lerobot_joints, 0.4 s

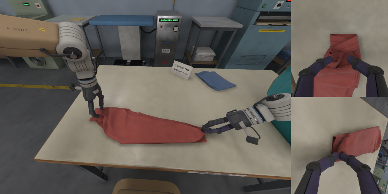R joints 105 68 -116 112 -40 29 51, 354 -237 25, 0 71 -71, 0 71 71, 0, tips 0 -8 148, 0 5 146. L joints 120 23 -122 92 -71 30 -24, 411 235 49, -12 0 -99, 99 0 -12, 30, tips 0 24 146, 0 -23 147. Torso joints 383. Base. Camera 115 4 454, 70 4 -71, 6 -100 0
{"right_j1.pos": 104.8, "right_j2.pos": 68.1, "right_j3.pos": -116.4, "right_j4.pos": 112.4, "right_j5.pos": -39.9, "right_j6.pos": 29.1, "right_j7.pos": 51.4, "right_grip.pos": 0, "right_thumb_x.pos": 0.0, "right_thumb_y.pos": -8.4, "right_thumb_z.pos": 147.7, "right_index_x.pos": 0.0, "right_index_y.pos": 4.8, "right_index_z.pos": 145.9, "left_j1.pos": 120.1, "left_j2.pos": 22.5, "left_j3.pos": -122.2, "left_j4.pos": 92.3, "left_j5.pos": -70.7, "left_j6.pos": 29.7, "left_j7.pos": -24.1, "left_grip.pos": 24, "left_thumb_x.pos": 0.0, "left_thumb_y.pos": 24.0, "left_thumb_z.pos": 145.7, "left_index_x.pos": 0.0, "left_index_y.pos": -22.9, "left_index_z.pos": 146.5, "t1.pos": 383.3, "forward.pos": 0.0, "left.pos": 0.0, "turn_left.pos": 0.0}

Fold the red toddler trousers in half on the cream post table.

{"right_j1.pos": 104.8, "right_j2.pos": 68.1, "right_j3.pos": -116.4, "right_j4.pos": 112.4, "right_j5.pos": -39.9, "right_j6.pos": 29.1, "right_j7.pos": 51.4, "right_grip.pos": 0, "right_thumb_x.pos": 0.0, "right_thumb_y.pos": 26.6, "right_thumb_z.pos": 123.8, "right_index_x.pos": 0.0, "right_index_y.pos": -36.4, "right_index_z.pos": 113.3, "left_j1.pos": 117.5, "left_j2.pos": 21.7, "left_j3.pos": -122.9, "left_j4.pos": 90.3, "left_j5.pos": -69.9, "left_j6.pos": 29.6, "left_j7.pos": -25.0, "left_grip.pos": 24, "left_thumb_x.pos": 0.0, "left_thumb_y.pos": 23.8, "left_thumb_z.pos": 145.7, "left_index_x.pos": 0.0, "left_index_y.pos": -23.5, "left_index_z.pos": 146.0, "t1.pos": 383.3, "forward.pos": 0.2, "left.pos": 0.0, "turn_left.pos": 0.0}
